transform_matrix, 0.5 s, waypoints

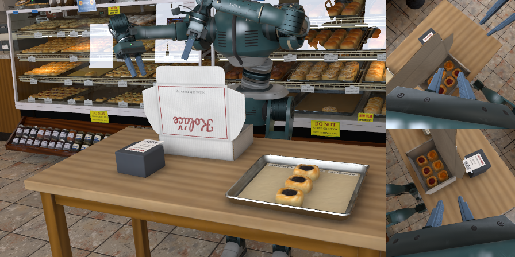R 502 -250 277, 19 43 -88, 95 -30 6, 34. L 487 -56 336, 31 -30 -90, -86 -50 -13, 34. Base. Camera 1889 697 559, -84 -45 -29, -45 89 -8
right matrix: 0.239 0.952 0.192 0.502 0.852 -0.300 0.428 -0.250 0.465 0.061 -0.883 0.277; gripper: 0.034
left matrix: 0.411 -0.857 0.311 0.487 -0.811 -0.500 -0.305 -0.056 0.417 -0.127 -0.900 0.336; gripper: 0.034
base: 0.000 0.000 0.000

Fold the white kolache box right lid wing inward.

right matrix: 0.037 0.998 0.053 0.564 0.855 -0.059 0.515 -0.203 0.517 0.026 -0.855 0.276
left matrix: 0.073 -0.970 0.232 0.554 -0.904 -0.162 -0.395 -0.077 0.421 -0.181 -0.889 0.352
